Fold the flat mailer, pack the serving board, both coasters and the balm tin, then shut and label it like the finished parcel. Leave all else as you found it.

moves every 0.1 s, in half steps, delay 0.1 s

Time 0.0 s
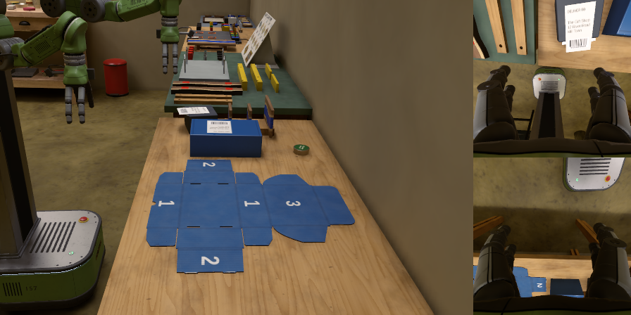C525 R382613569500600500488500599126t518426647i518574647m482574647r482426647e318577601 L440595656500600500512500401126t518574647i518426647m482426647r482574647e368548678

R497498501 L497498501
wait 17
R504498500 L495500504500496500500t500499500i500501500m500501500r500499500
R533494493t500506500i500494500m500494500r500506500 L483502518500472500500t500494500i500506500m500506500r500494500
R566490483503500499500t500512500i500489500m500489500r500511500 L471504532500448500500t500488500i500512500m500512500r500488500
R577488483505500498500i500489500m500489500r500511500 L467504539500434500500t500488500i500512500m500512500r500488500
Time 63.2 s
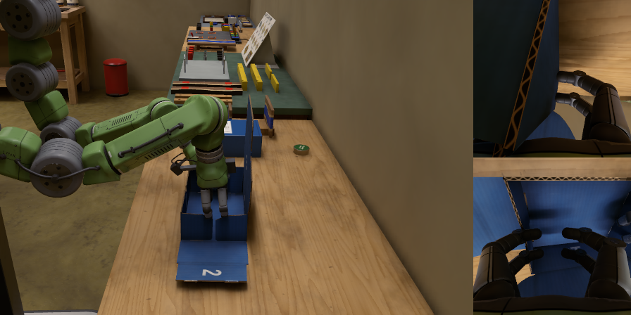C525 R494635468512598517495483598028t518478631i518522631m482522631r482478631e416598442 L498642515569571486508511599011t519513628i518486629m482488628r482512626e382619531

L499498506509492500500t500492496i500521482m500522479r500481489
L499500506509490500500
L500500504509490500500i500521483
L500500504509490500500i500520484
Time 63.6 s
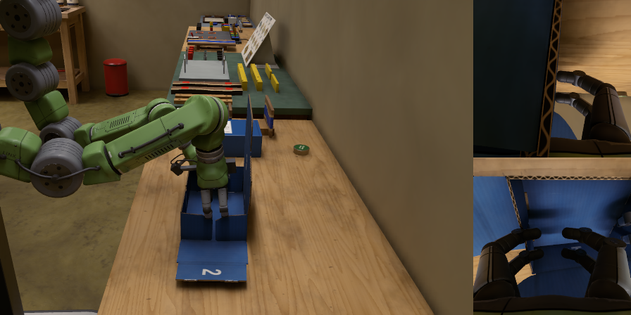C525 R494635468511598517495483598029t518477631i518522631m482522631r482478631e416598442 L498642515569572495502505600009t519512628i518487628m482489627r482512627e382619530

Rt501498502 L500500504506494501500
Li500519485
hold
Rt500498502
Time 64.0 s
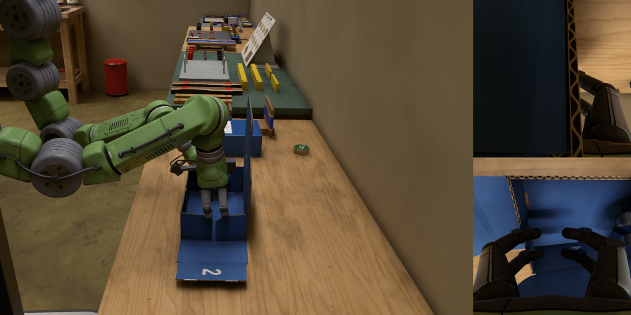C525 R495635468511598517495483598029t519477631i518522631m482522631r482478631e416598442 L498642515569572501498500600009t519512629i518488628m482489626r482512627e383619530

hold
Rt500498501 L498502504t499494497i500517487m500519483r500483491
L498512504t499497499i500513491m500516486r500487494
L499522502t500499500i500511493m500513488r500490496
L498528499t500501501i500508494m500511490r500492497
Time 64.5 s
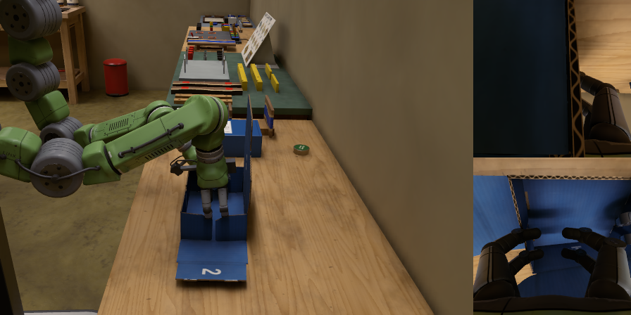C525 R494635468512598517495483598029t519477631i518522631m482522631r482478630e416598442 L498642516569572501498500600009t518512629i518488628m482489626r482512627e382619530

Rt500499502 L498540499502500501500t500501501i500506496m500510491r500493498
L497550501t500498497i500505498m500504499r500492497
L496556500i500502499r500493497
L496554500t500498497m500502501
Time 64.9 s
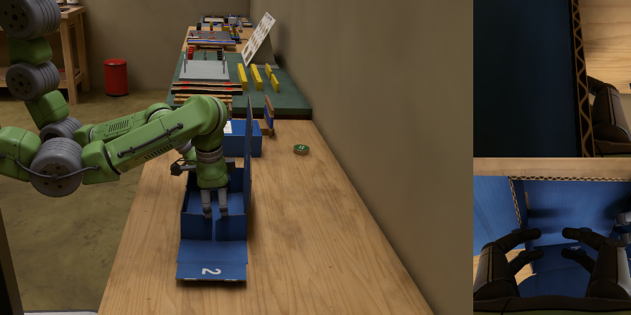C525 R494635468512598518494483598028t519477631i518522631m482522631r482478631e416598442 L499643516570572502497500600007t518514629i518491625m482491624r482513627e383619530

Lm500501501r500494497
Lt500499499i500500501
Lr500494498
R496518500 Lt500499500r500495498
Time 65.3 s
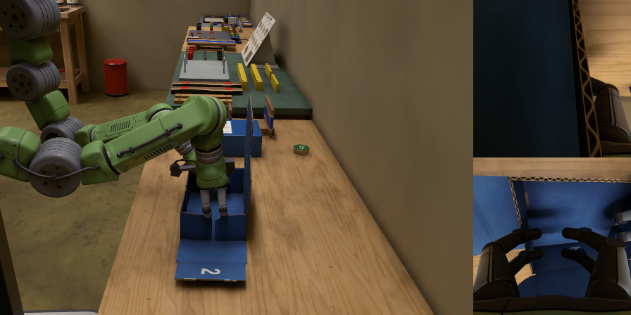C525 R494635468512598518494483598028t518478631i518522631m482522631r482478631e416598442 L498645515567574502497500600007t518514627i518491625m482491625r482513627e384619529

R496496500505502512500 L500534500t500493499i500506499m500507499r500489497
R496472498505504521500 L500524500500504491500
R501464494504504518500t500499500 L500518500
R502472492503502511500t500501498r500501499 L501518498
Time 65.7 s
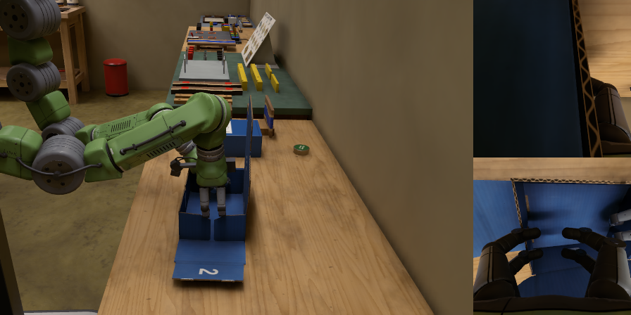C525 R493633468505598519497482598029t519477632i518522631m482522631r482477631e419595442 L498645515567575502498500600005t518513628i518491627m482491627r482513628e384619529

R499488486 L501518498
R500492475 L500516500
R502494446t500501500
R503496418502500501500
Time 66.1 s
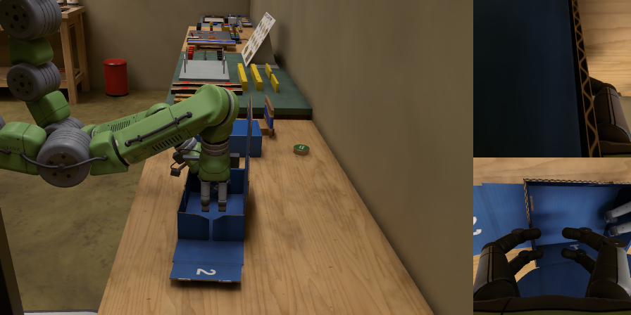C525 R493629465500598520499480598028t519477631i518522631m482522631r482478631e421592440 L498645515567574501498500600005t518512629i518491627m482490628r482512629e384619529

R502502399
R502510394
R503522397
R503532402500500500500
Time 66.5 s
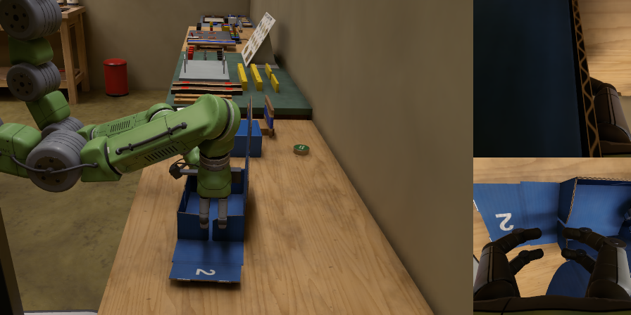C525 R494629446500598521499479598028t519478631i518522631m482522631r482478631e420591433 L498645515567574501498500600005t518512629i518491627m482490628r482512629e383619529

R502540408
R500542416
R501540439
R499540463e498506487
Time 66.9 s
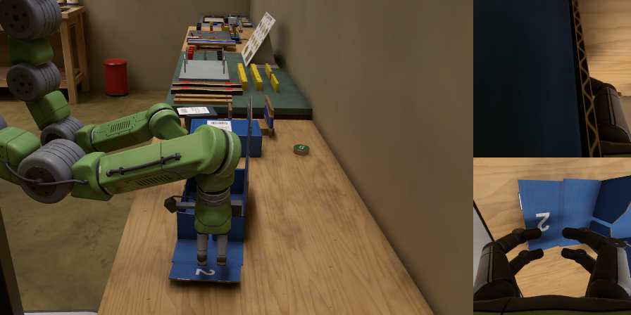C525 R494636426500598522499478598028t519478631i518522631m482522631r482478631e421593426 L498645515567574501499500600005t518512629i518491627m482490628r482512629e383619530

R500550484e496500495 Le487508502
R500558496e494522499 Le487508502
R500548500
R500524500
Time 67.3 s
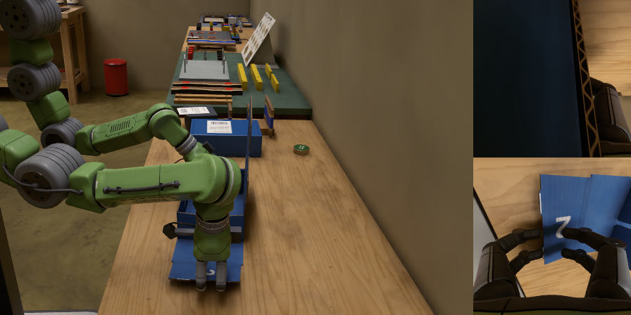C525 R494647421500598521499479598028t519478631i518522631m482522631r482477631e420595424 L498645515567574501499500600005t518512629i518491627m482490628r482512629e384619529

hold
hold
Rr500502500
hold
R499500502
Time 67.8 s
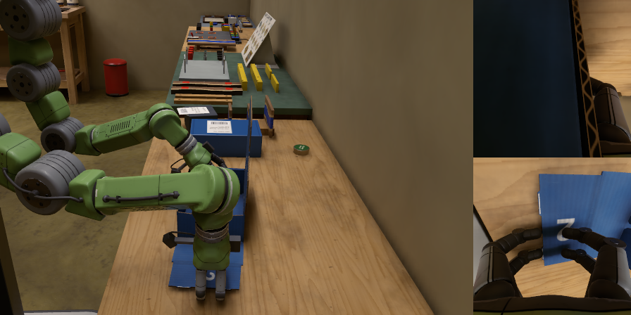C525 R494650421500598521499479598028t519478631i518522631m482522631r482477631e420597424 L498645515567574501499500600005t518512629i518491627m482490628r482512629e384619530

R492500498500504500500
R482500495500506500500r500503499
R485500494
R492502498499502502500r500501500
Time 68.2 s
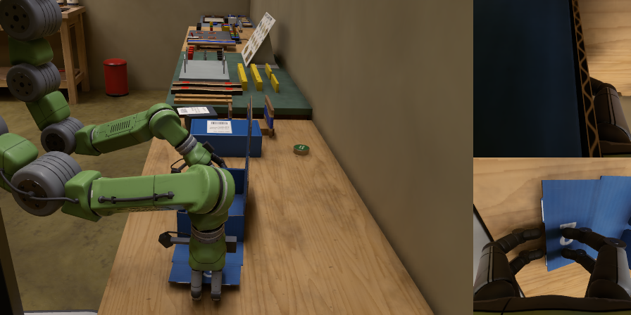C525 R492650420501598521501479598028t519478631i518522631m482522631r482479630e418598424 L498645515567574501499500600005t518512629i518491627m482490628r482512629e383619530

R498500499r500499500
hold
R499500502
hold
R500502504
hold
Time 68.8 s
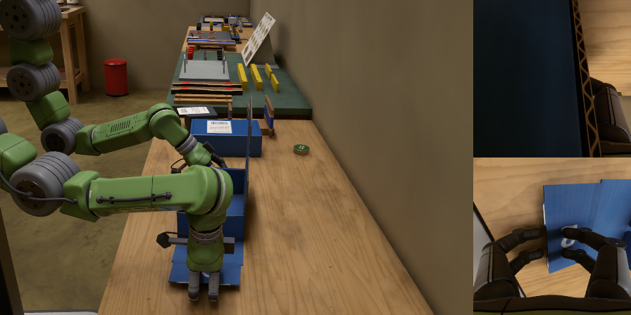C525 R491650420500598521502479598028t519478631i518522630m482522630r482478630e417598424 L498645515567574501499500600005t518512629i518491627m482490628r482512629e384619529

R499500502
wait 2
R500502504
R499506511
R500506521
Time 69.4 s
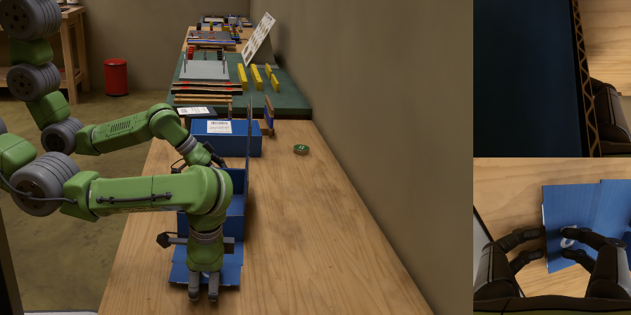C525 R491650420500598521502479598028t519478631i518522630m482522630r482478630e417598425 L498645515567574501499500600005t518512629i518491627m482490628r482512629e384619529

R500500525
R500488530
R500474530t500501499
R502452526
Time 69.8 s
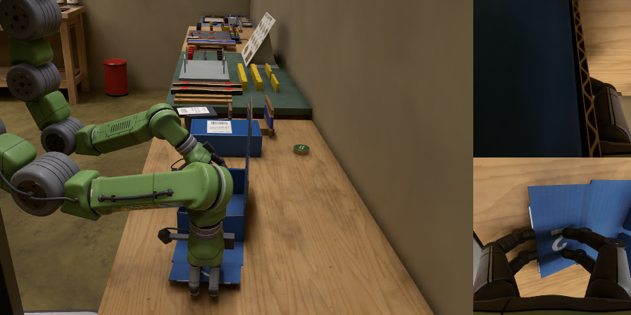C525 R491650424500598521502479598028t519478631i518522630m482522630r482477631e416599426 L499645515567574501499500600005t518512629i518491627m482490628r482512629e384619529

R500436525
R500428530503500499500
R500426538504500500500
R503426549504500500500
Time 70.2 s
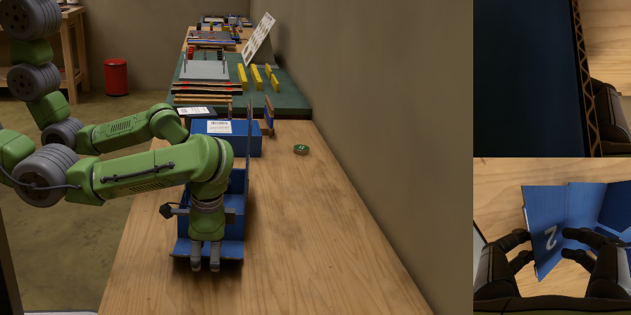C525 R491640429501598521502479598028t519478631i518522630m482522630r482478631e417594428 L499645515567574501499500600005t518512629i518491627m482490628r482512629e384619529

R503428558504500500500
R502436567507500499500e507462517
R501444573509500500500e506466519 Le485504503
R500456580511500501500e506476519
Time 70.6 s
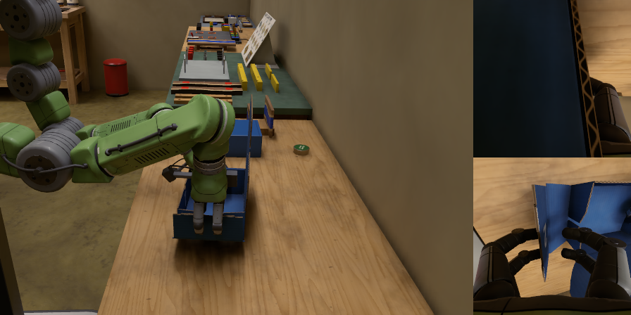C525 R492624442501597525502475597028t519478631i518522630m482522630r482478631e418587431 L499645515567574501499500600005t518512629i518491627m482490628r482512629e383618530

R501468587511500501500r500501500e510494524 Le485508503
R503478595509500500500
R502490594
R500482555500500500500t499501500
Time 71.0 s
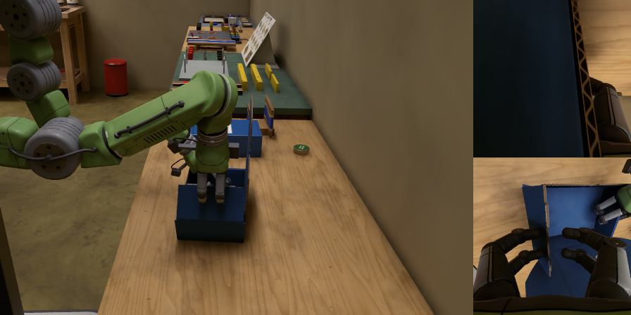C525 R492616460501595531502469595028t519478631i518522630m482522630r482478631e420585436 L499645515568574501499500600005t518512629i518491627m482490628r482512629e383618530

R501468507496502498500
R498474478495508497500e491478495 Le485504503
R498488470494514494500e481494492
R500500462492522489500t501500500e473512490
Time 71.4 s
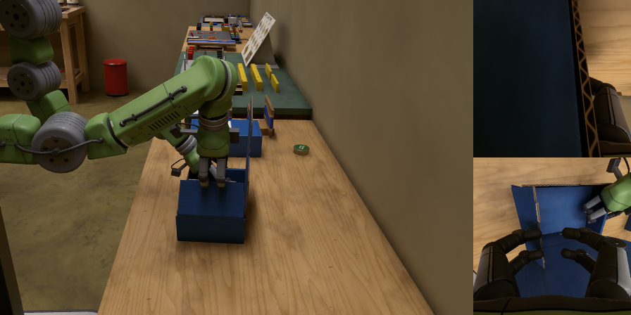C525 R492612465503596529504471596027t518478630i518522630m482522630r482478631e421582438 L499645515568574501499500600005t518512629i518491627m482490628r482512629e384618529

R502504454490530485500e469528490 Le485506503
R501506448490534485500
R502504446490534485500
R502506446488534484500
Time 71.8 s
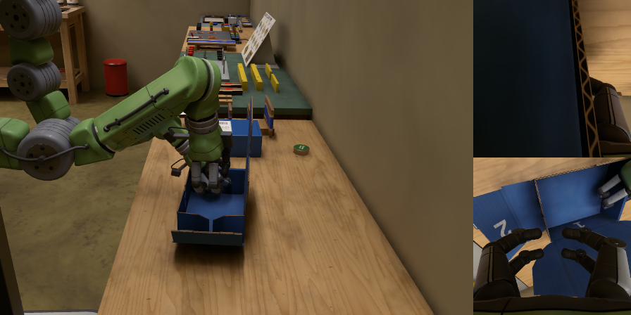C525 R493612455516596521521476595027t519479630i518522630m482522630r482478631e415587436 L499645515568574501499500600005t518512629i518491627m482490628r482512629e384619529

R501506448489534483500
R499506447491534484500
R500508445495534484500
R500510445500536484500
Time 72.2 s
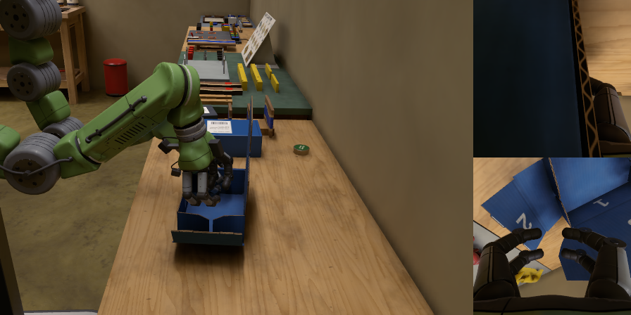C525 R494613443531595509541478589027t519479630i518522630m482522630r482478631e408594435 L499645515568574501499500600005t518512629i518491627m482490628r482512629e384619529

R498510444504536484500
R495510445507534483500
R495512445510532485500
R494512447513532484500
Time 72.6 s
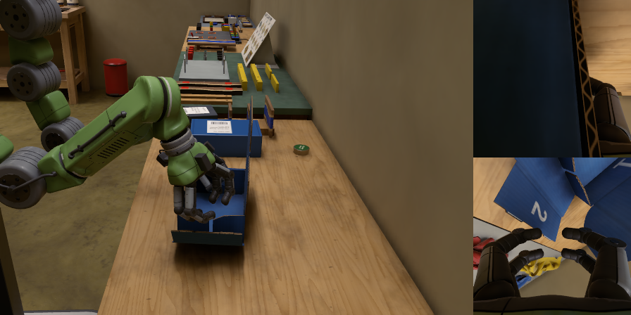C525 R494615431544590502559470575027t519479630i518522630m482522630r482478631e402601433 L499645515568574501499500600005t518512629i518491627m482490628r482512629e384619529

R494512447516532483500
R495512450516530483500
R494512456514528487500
R497508471507518490500
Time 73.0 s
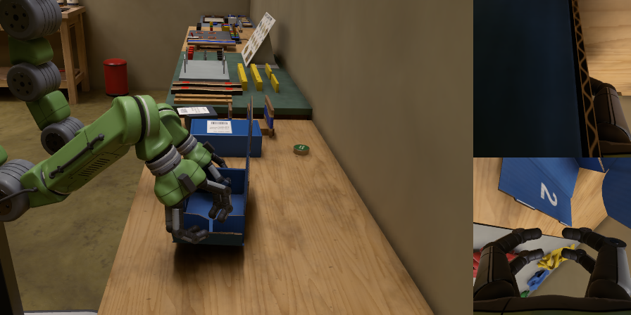C525 R493617420554584500570455556027t519479630i518522630m482522630r482478631e396606431 L499645515568574501499500600005t518512629i518491627m482490628r482512629e384619529

R498504487503508495500
hold
R500500500
R502498501500500500500
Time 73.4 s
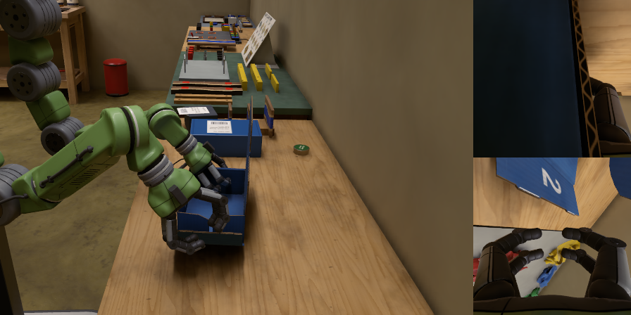C525 R493619416558582499572450548027t519479630i518522630m482522630r482478631e393608430 L499645515568574501499500600005t518512629i518491627m482490628r482512629e384619529

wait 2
R499500502
hold
R501502503
R501500503
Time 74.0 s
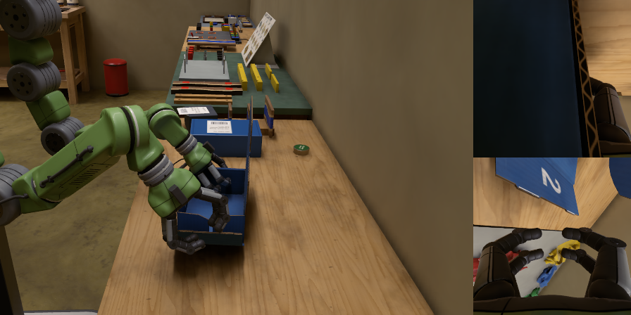C525 R493618416558582499572450548027t519479630i518522630m482522630r482478631e393608430 L499645515568574501499500600005t518512629i518491627m482490628r482512629e384619529

hold
hold
hold
R494546503
R486590504
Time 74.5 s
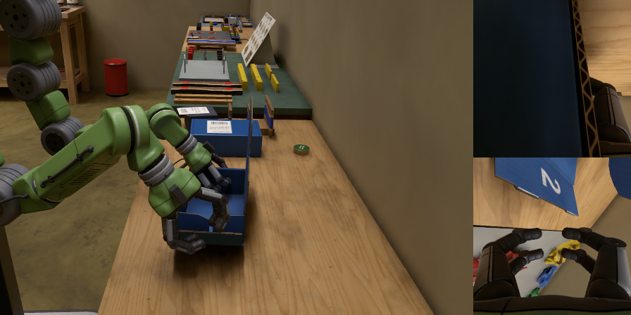C525 R493618416558582499572450548027t519479630i518522630m482522630r482478631e393608430 L499645515568574501499500600005t518512629i518491627m482490628r482512629e384619529

R484606505
R486588504
R491556504
R495522504
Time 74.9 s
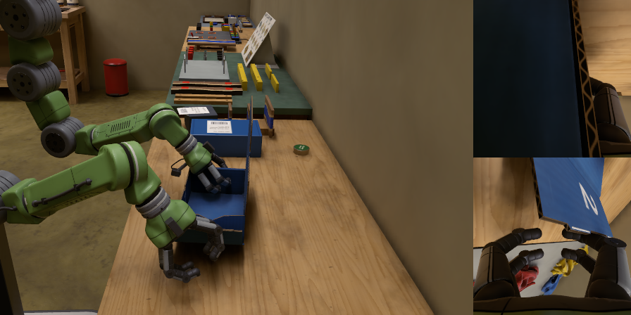C525 R491635416557582499572450548027t519479630i518522630m482522630r482478631e384613432 L499645515568574501499500600005t518512629i518491627m482490628r482512629e384619529

R500502504
R500500504
R499498506
R500494509
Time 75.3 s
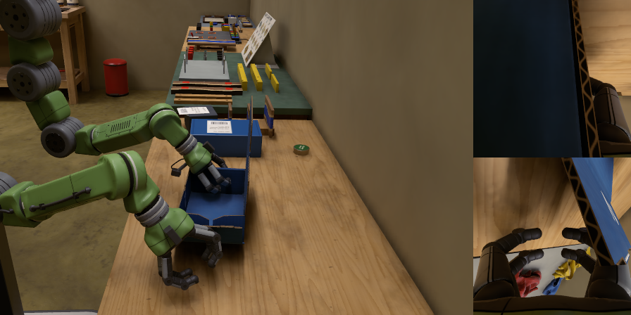C525 R490640417558582499572450548027t519479630i518522630m482522630r482478631e383614433 L499645515568574501499500600005t518512629i518491627m482490628r482512629e384619529

R502480522499500497500
R502466535t500497500i500503500m500503500r500497500
R502456547498500495500t500496500
R502456551498500495500r500497500
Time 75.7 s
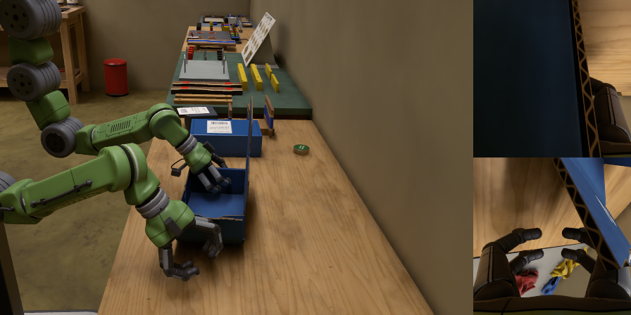C525 R490636421559581499571449548028t519478631i518522630m482522630r482478631e382613433 L499645515568574501499500600005t518512629i518491627m482490628r482512629e384619529

R502462556498496495500
R503468561497494494500t500499500i500502500m500502500r500498500
R503476565492490489500t500496500i500506500m500504500r500496500
R504482568489488487500i500506500m500504500r500496500
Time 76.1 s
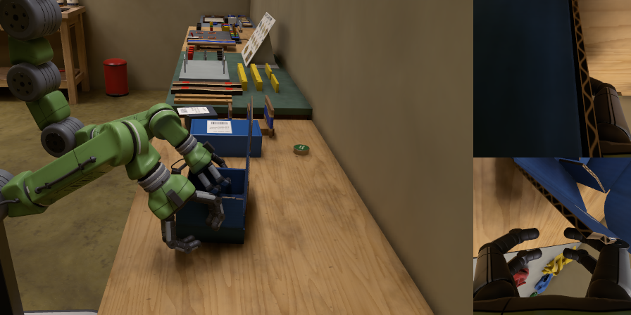C525 R490629431562579498569447550034t519475630i518525630m482525631r482475631e383613433 L499645515568574501499500600005t518512629i518491627m482490628r482512629e384619529

R505492571488486489500i500506500
R508496570489486492500
R509504559489488494500
R509512546489488494500
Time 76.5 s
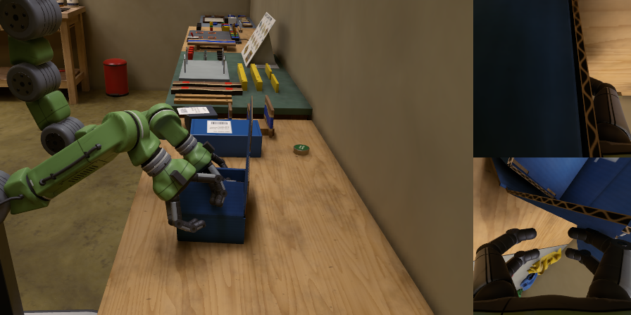C525 R492626447568573498559447561044t519471630i518531630m482529631r482471631e381613434 L499645515568574501499500600005t518512629i518491627m482490628r482512629e384619529

R509520539484482496500
R511524535479476498500t500501500i500499500m500499500r500501500
R511522531473472499500i500499501
R509520521472472501500
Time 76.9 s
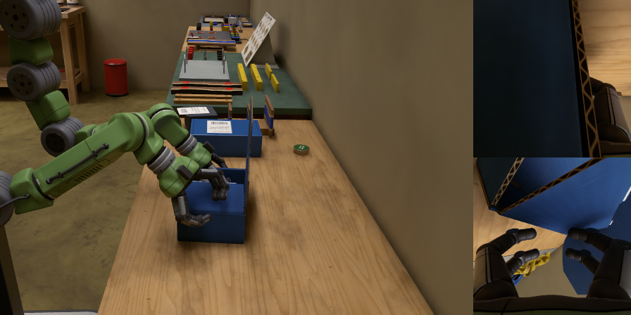C525 R494628455571571498549453573043t519471630i518530629m482529631r482471631e382614434 L499645515568574501499499600005t518512629i518491627m482490628r482512629e384619529

R509516514471472503500i500500502
R506516510471472503500t500503500i500499502m500497500r500503500
R504514509474474502500t500501500i500498500m500497499r500503499
R503516506478478502500t500504498i500493498m500493497r500507497
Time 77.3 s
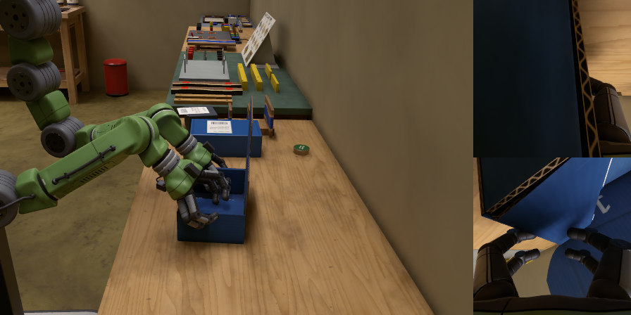C525 R496631459571571498533469589040t519472630i518529630m482528631r482472631e384614435 L499645515568574501499500600005t518512629i518491627m482490628r482512629e384619529

R505520503477478501500t500502499i500495498m500495498r500505498
R506526501474476502500t500503499i500495499m500496499r500504499
R504526500478478502500i500496499m500498500r500502500
R501522498485484503500t500503500i500496500m500498500r500502500
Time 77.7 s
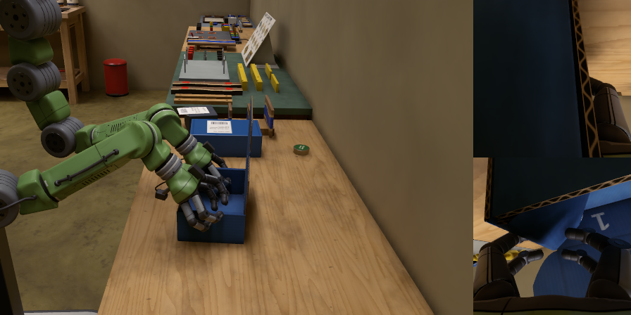C525 R497635460571571498518485597034t519475629i518525629m482522628r482478629e384614435 L499645515568574501499500600005t518512629i518491628m482490628r482512629e384619529

R501518498487488502500i500496500m500498500r500502500
R501518498489490503500t500504500i500495500m500497500r500504500
R501520498490490501500i500494499m500496499r500504499
R501524498493492501500t500504499i500494499m500495499r500505499
